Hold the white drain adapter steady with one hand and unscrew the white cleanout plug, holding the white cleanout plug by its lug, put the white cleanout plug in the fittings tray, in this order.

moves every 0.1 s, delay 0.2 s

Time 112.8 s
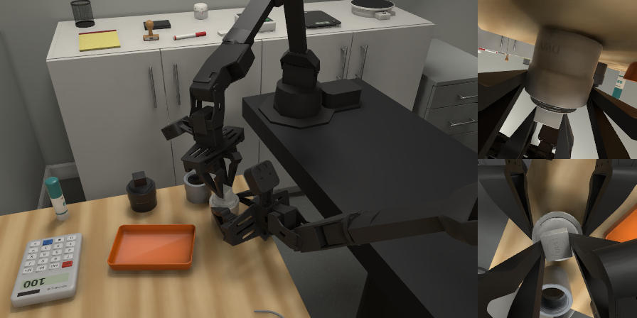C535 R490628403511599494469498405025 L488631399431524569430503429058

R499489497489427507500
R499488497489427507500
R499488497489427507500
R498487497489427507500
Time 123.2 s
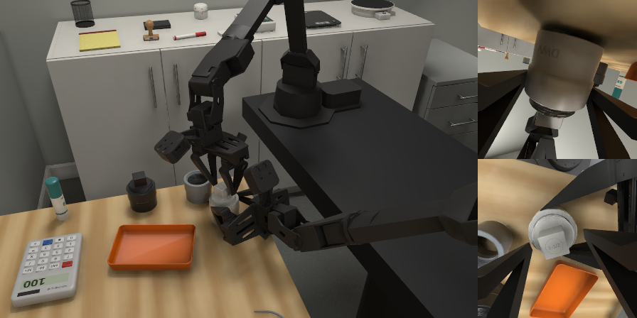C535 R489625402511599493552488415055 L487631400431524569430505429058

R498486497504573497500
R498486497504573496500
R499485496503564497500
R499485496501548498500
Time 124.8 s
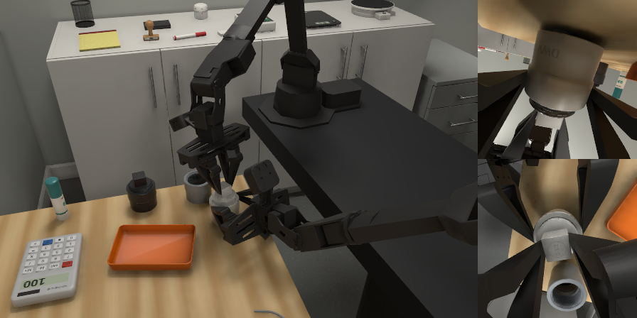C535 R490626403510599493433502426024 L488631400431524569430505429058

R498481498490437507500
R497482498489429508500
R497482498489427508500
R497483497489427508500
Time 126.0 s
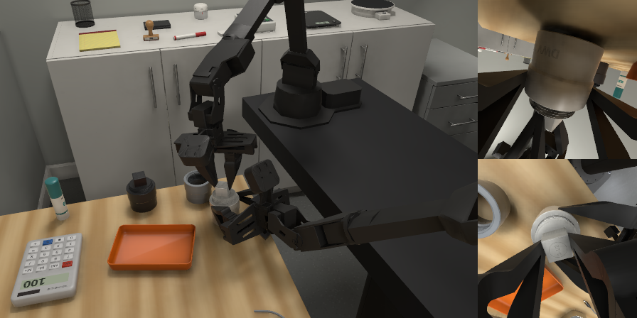C535 R490626404511599493598488487024 L488631400431523569430504429058

R496483494488428507500
R496483494488428508500
R496483494489427508500
R497484494489427508500
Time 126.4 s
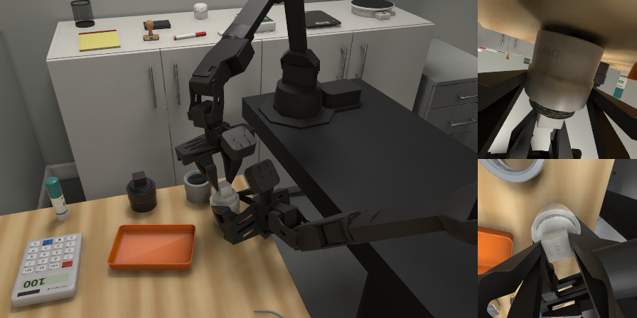C535 R490625404511599493570497572024 L488631400432523569430505429058

R497484494489427508500
R497484494489427508500
R497484494489426508500
R497484494490429508500
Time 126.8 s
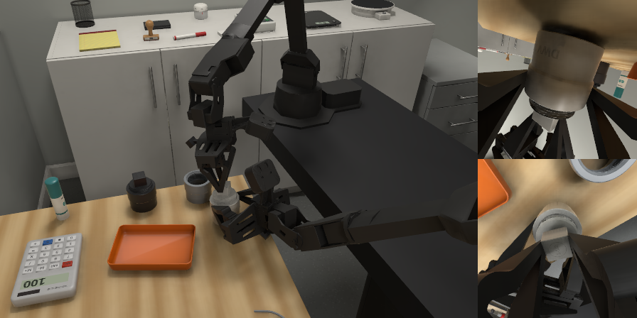C535 R490625404511599494495507600024 L488631400432523569430504429058

R497484494491443507500
R497484494492460505532
R497484493494478504500
hold
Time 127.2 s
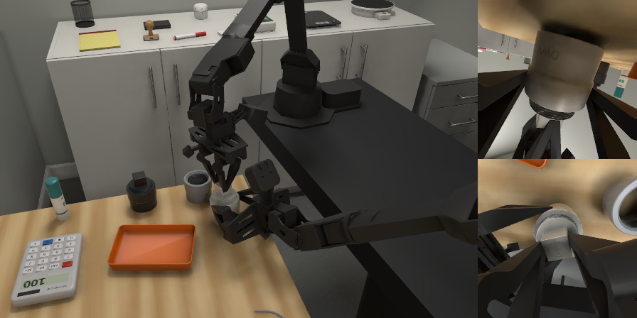C535 R489625404511599494433512573045 L488631400432523569430505429058

hold
R498486495497502502500
R498486495499522500500
R498486495501545498500
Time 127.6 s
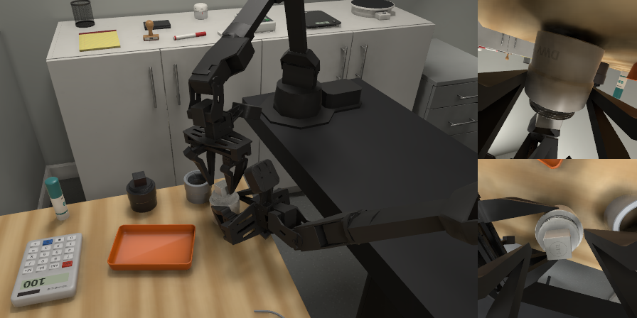C535 R489625404511599494427512567056 L488631400431523569430505429058

R498486495503563496500
R498486495504570495500
R498486496504572495500
R498487496504573495500
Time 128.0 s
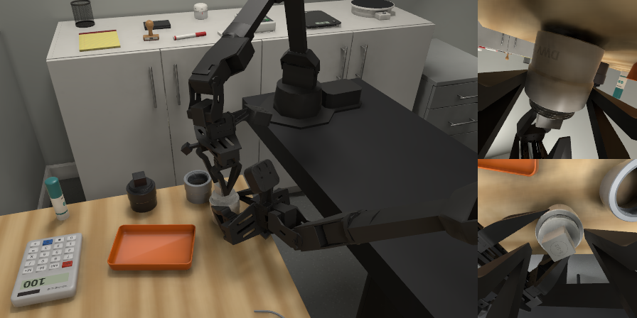C535 R489624403511599494467510594056 L488631400431523569430505429058

R498487496504574495500
R498487496504574495500
R497488496504574495500
R497488496504573496500
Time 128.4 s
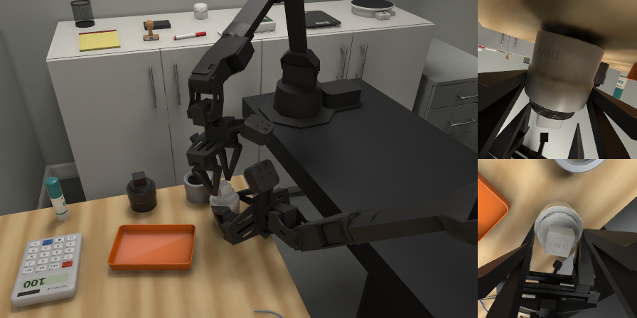C535 R490624403511599493556499583056 L488631400431523569430505429058

R497488497504573496500
R498488497504573496500
R498488497504573495500
R499487498504574495500
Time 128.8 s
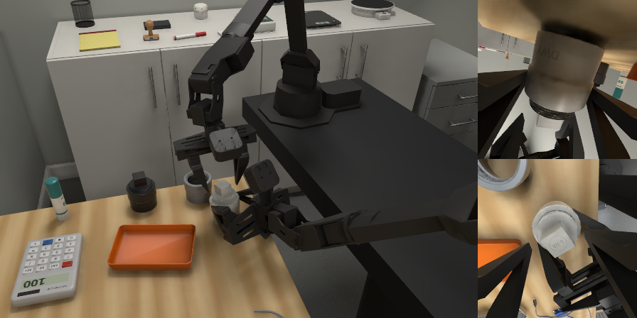C535 R489624403511599492599490514056 L488631400431523569430505429058

R499487498504573495500
R499487498504573496500
R498486497504573496500
R499485497504573496500
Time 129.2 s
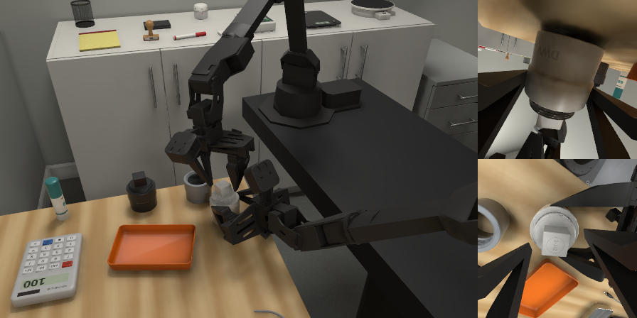C535 R489625403511599492582487444056 L488631400431523569430505429058

R499485497504573496500
R499485497504573496500
R499485497504573496500
R499485496503570496500
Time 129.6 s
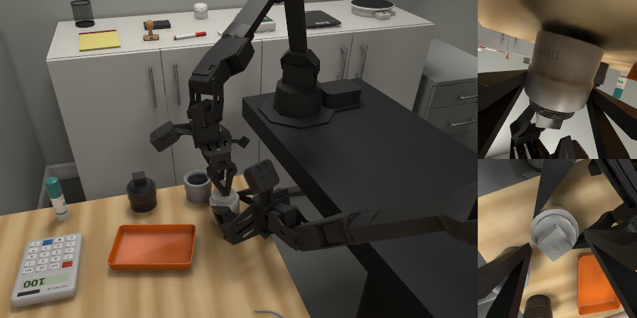C535 R489625403510599493503493400056 L488631400431523569430505429058

R500485496502556497500
R500485496500538499500
R500485496499521500500
hold
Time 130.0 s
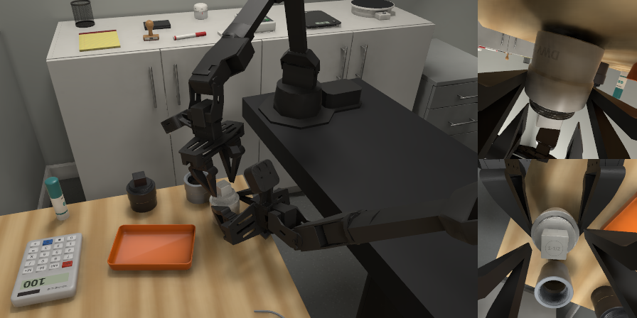C535 R489625403510599493439500421056 L488631400431523569430505429058

hold
R499484498496500502500
R499484499
R499483499495499503460
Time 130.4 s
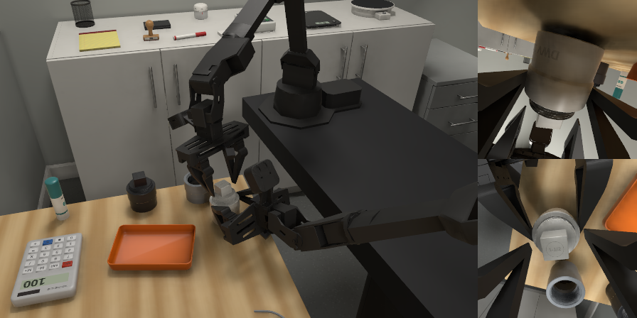C535 R489625403510599493433502426056 L488631400431523569430505429058

R498482499495500503460
R498481497495500503460
R498482497496500502490
R498481497495488503490
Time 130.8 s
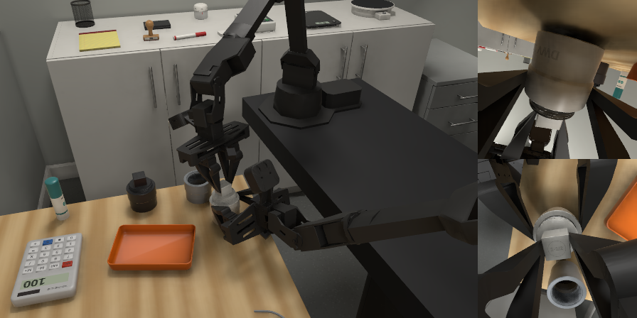C535 R489625404510599493433501426025 L488631400431523569430505429058

R498481497493466505490
R498481497491444507500
R498481497490432508500
R498482497489428508500
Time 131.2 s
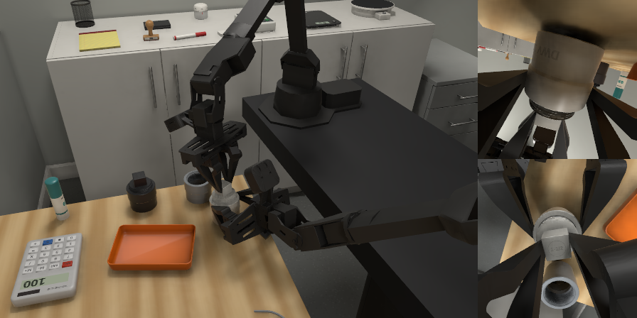C535 R489625404510599493457498410025 L488631400432523569430505429058

R498482497489427508500
R498482497489427508500
R498483497489427508500
R498483497489428508500
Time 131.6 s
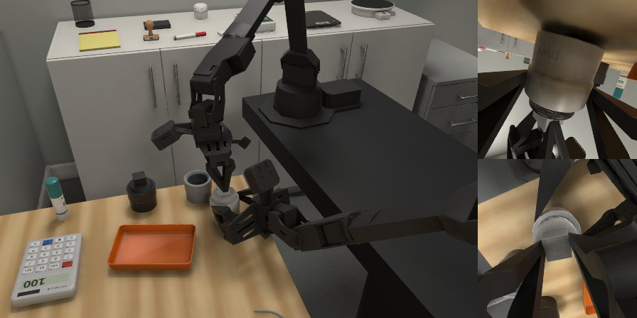C535 R489625404510599493537489408025 L488631400432523569430505429058

R498483497489428508500
R497483496489428508500
R497483496489427508500
R497483496489427508500
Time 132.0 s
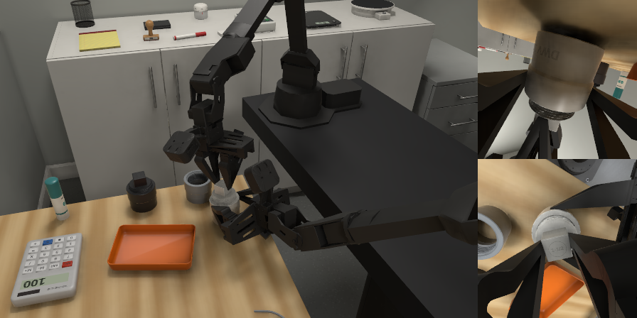C535 R489625404511599492593487466024 L488631400431523569430505429058

R497483496489427508500
R497483496489427508500
R497483496489427508500
R497483496489427508500
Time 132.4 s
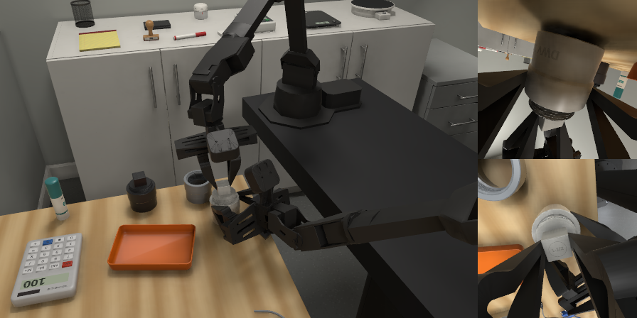C535 R490625404511599493588494546024 L488631400432523569430505429058

R497483496489427508500
R497483495489427509500
R497484495489427509500
R497484495490427509500
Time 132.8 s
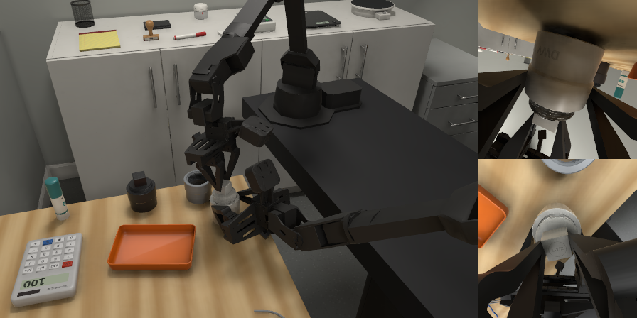C535 R490625404511599493535503593024 L488631400432523569430504429058

R497484495490427509500
R497484495490435508500
R497484495492451506500
R497484495494470505532
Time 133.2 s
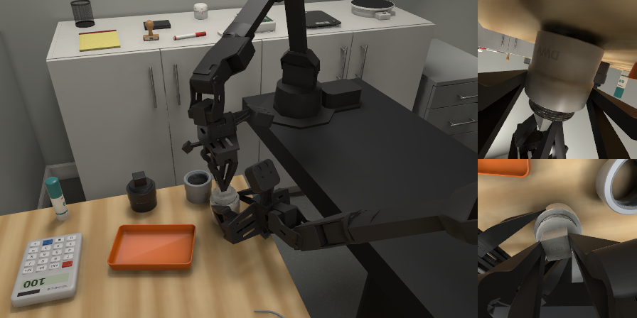C535 R490625404511599494448511585024 L488631400432523569430504429058

R497484495495485503500
R497484495
hold
R497485495497511501500
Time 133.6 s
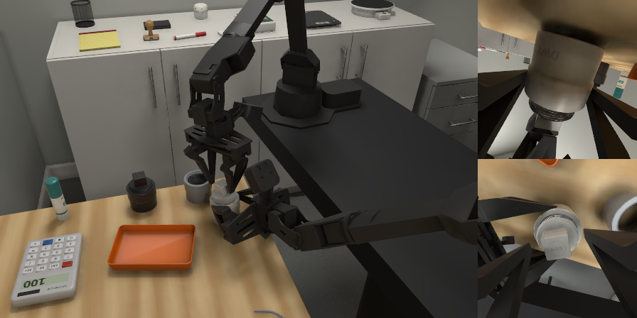C535 R489625404510599494427512568056 L488631400432523569430505429058

R497485495499531499500
R497485495501550497500
R497485495502561496500
R497485495503565496500
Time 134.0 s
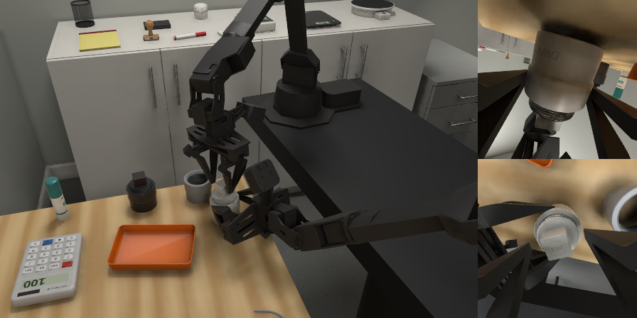C535 R490624404511599493447511584056 L488631400432523569430505429058

R497485495503567496500
R497485495503567496500
R497486495503567496500
R497486495503566496500
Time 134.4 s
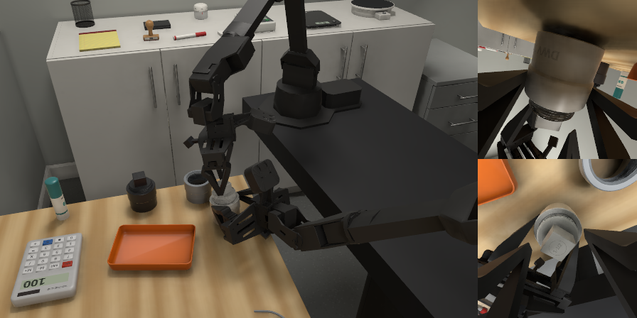C535 R490624404511599493519505598056 L488631400432523569430505429058

R497486495502566496500
R497485495502566496500
R497485495502567496500
R498485496503567496500
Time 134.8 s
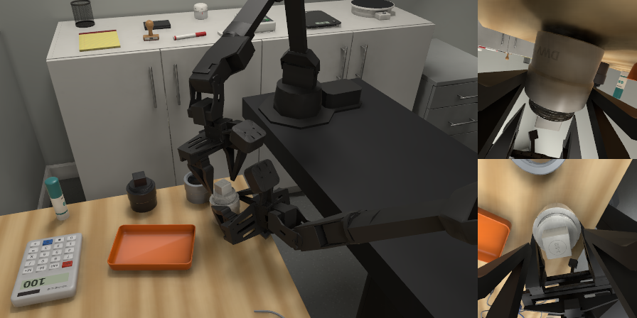C535 R489624404511599493575497567056 L488631400432523569430505429058

R498485497503567496500
R498485497502567496500
R498485497502566496500
R498485497502558497500
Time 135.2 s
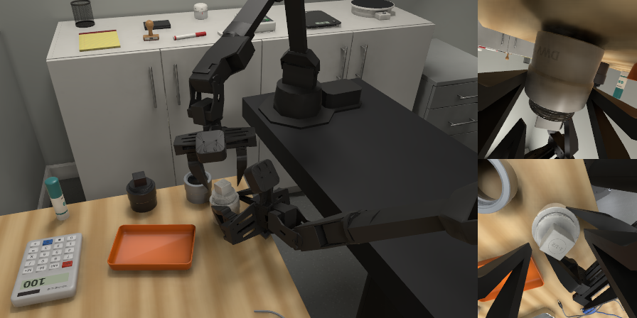C535 R489624404511599492599489487056 L488631400432523569430505429058

R498484497500544498500
R498484497499528500500
R498484497497515501500
hold
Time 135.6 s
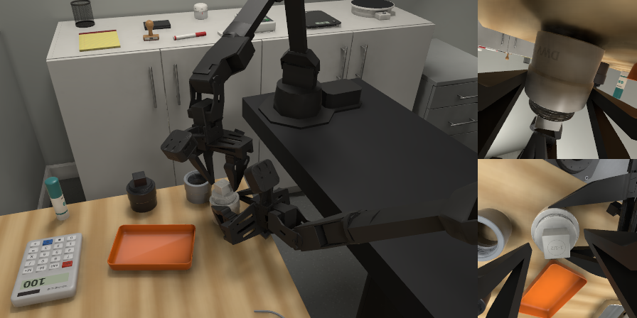C535 R489625404510599492577487437056 L488631400432523569430505429058

hold
R498483496496501502460
R498483496496500502460
R498483496496500502460
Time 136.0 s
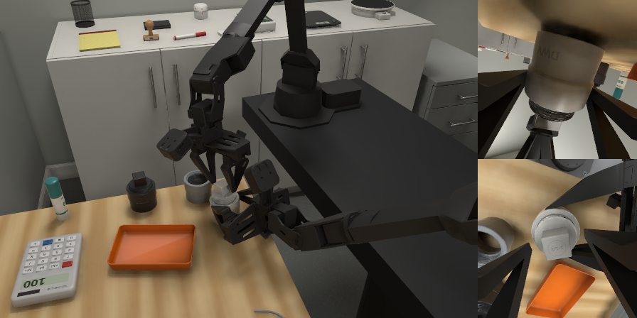C535 R489625404510599492573487433056 L488631400432523569430505429058

R498483496496500502490
R498483496495489503490
R498482496493469505490
R498482496491450507500
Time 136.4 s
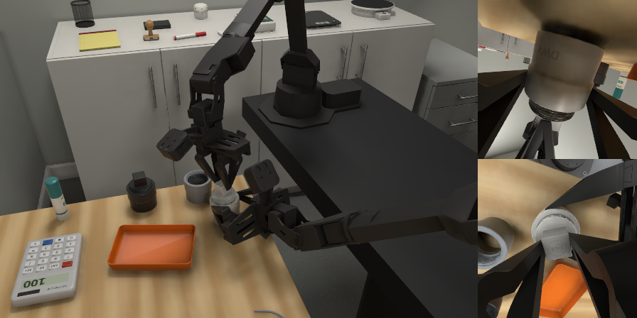C535 R489625404510599492574487434025 L488631400432523569430505429058

R497481496490439508500
R497481496490435508500
R497481495490434508500
R497482495490434508500
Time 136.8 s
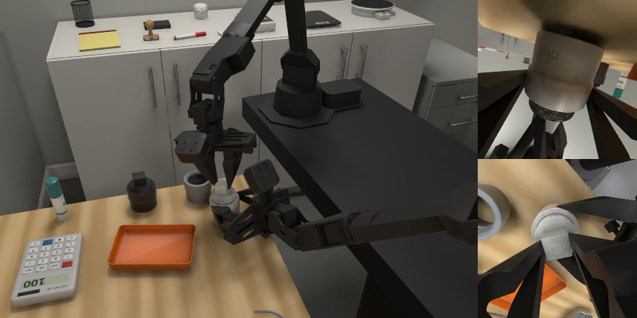C535 R489625404510599492599489489025 L488631400432523569430505429058

R497483495490434508500
R497483495490434508500
R497484495490434508500
R497484495490434508500
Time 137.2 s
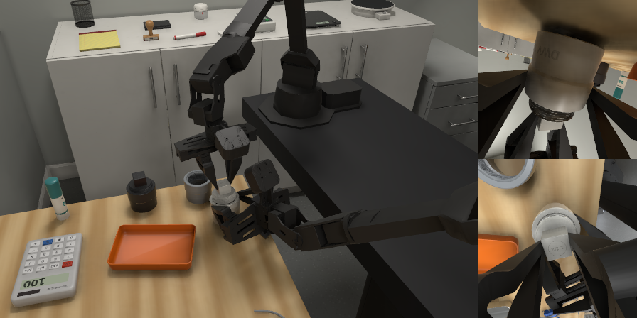C535 R490625404511599492585495552024 L488631400432523569430505429058

R496484495490433508500
R496484494490433508500
R496484494490433508500
R496485494490434508500
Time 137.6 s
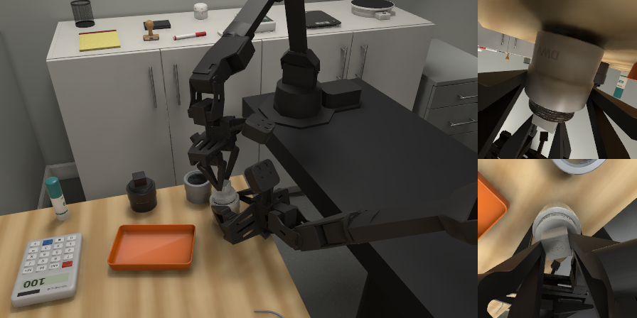C535 R490624404511599493518505598024 L488631400432523569430505429058

R496485494490434508500
R496485494491442508500
R497485495492456506500
R496479495494472505500
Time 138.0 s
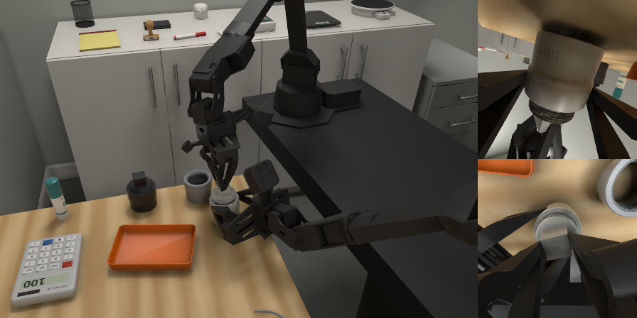C535 R489624404511599493447511584024 L487631400431523569430505429058

R495469495494485504500
R494461496
R493456496
R493458497
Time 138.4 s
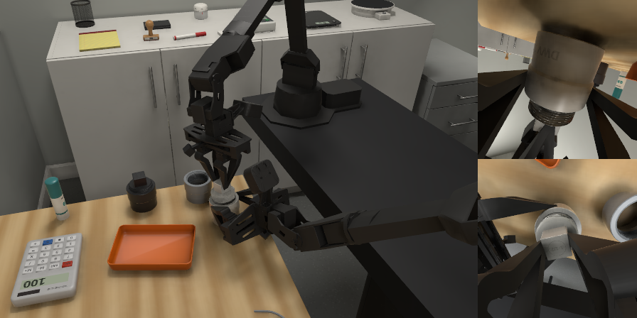C535 R489622404511599494428512568024 L487631400431523569430505429058

R494465497
R495472497
hold
hold
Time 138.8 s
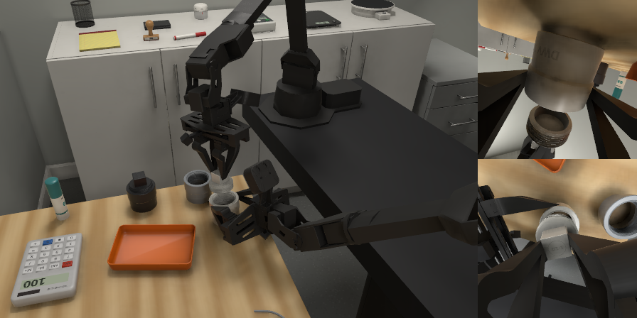C535 R488617404511599494428512568024 L487631400431523569430505429058

R485484487498502504500 L497481499502500502505
R473491477501504504500 L497471498503500504510
R461501466504506505500 L497469498
R454513461506507505500 L496467499
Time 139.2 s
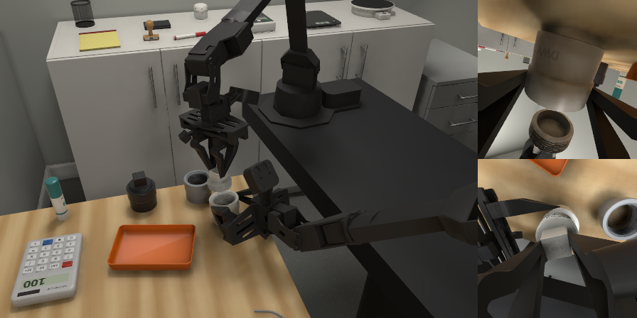C535 R486615401508599493428511569024 L488631400432524569430506429066

R451520460506508506500
R451526461506508506500 L496464501
R458532467505508506500 L499463497
R468535474504506505500 L505461493
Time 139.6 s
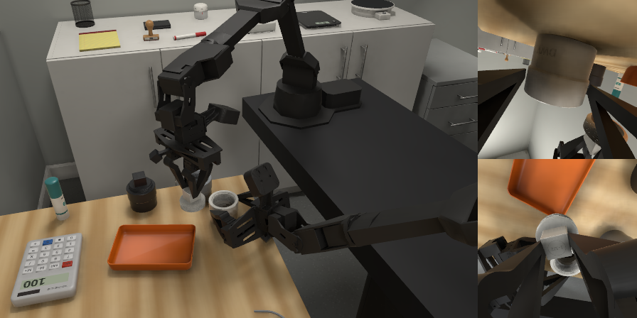C535 R474620391504600499433503574024 L488632399432524569430505429066

R476532482502504505500 L512455485
R482527489 L518449479
R489521495 L523442475
R494516498499501501500 L525437474
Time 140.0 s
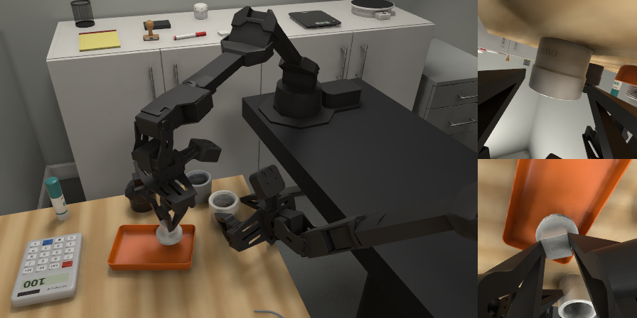C535 R464634383499600505437496578024 L492631395432525569430505429066

R496510499 L522435478
R498511500500501500500 L516437482504499504500
L509447489
hold
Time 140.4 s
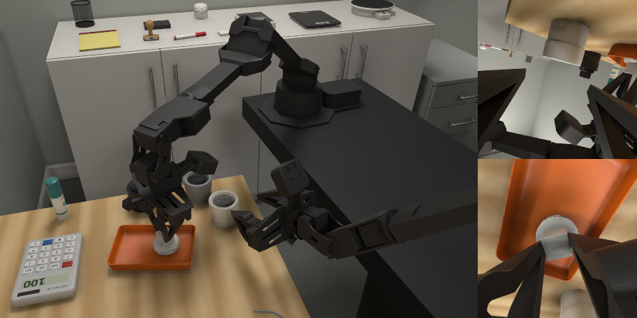C535 R463636382498600504437496578024 L500621388432524569430505429066

L501467497
hold
R499511502501500499522
hold
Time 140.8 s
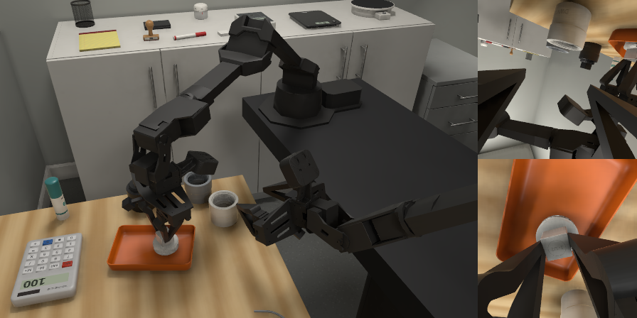C535 R463636382498600504438496578024 L501617386431524569430506428066

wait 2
R498499501
R498480498498500501500
R498458497496500502500
R500441501
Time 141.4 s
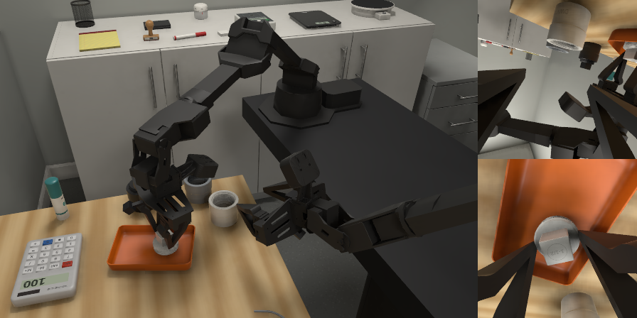C535 R463638382499600504437496578045 L501617386431524569430506428066

R502425504496500503500
R504415508
R507417512
R506433510
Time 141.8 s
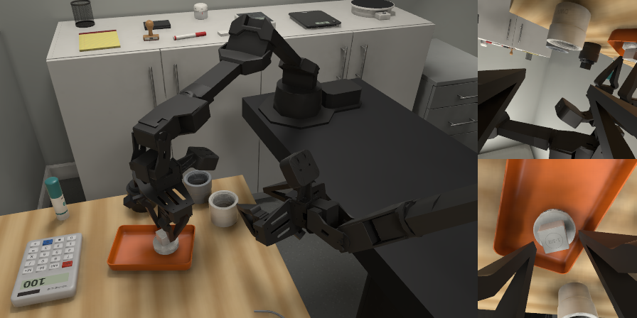C535 R464633384500600507437495578046 L501617386431524569430506428066

hold
hold
hold
hold
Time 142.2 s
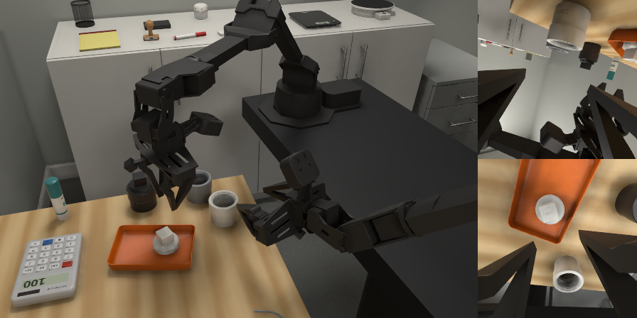C535 R466618387499600506438495578046 L501617386431524569430506428066

hold
hold
hold
L498472500503500504500
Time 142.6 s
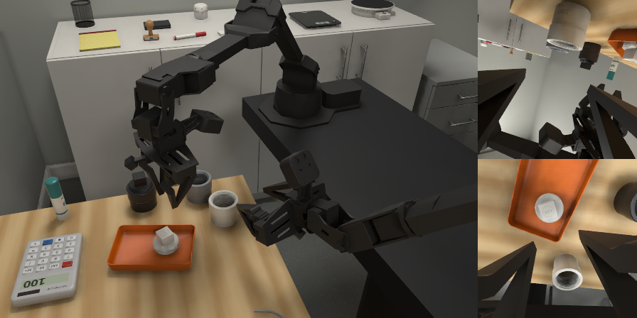C535 R466618388499600506438495578046 L501617386431524569430506428066

hold
hold
hold
hold
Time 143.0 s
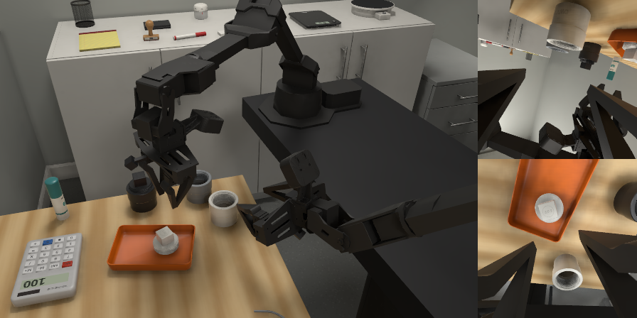C535 R466618388499600506438495578046 L501617386431524569430505429066

done
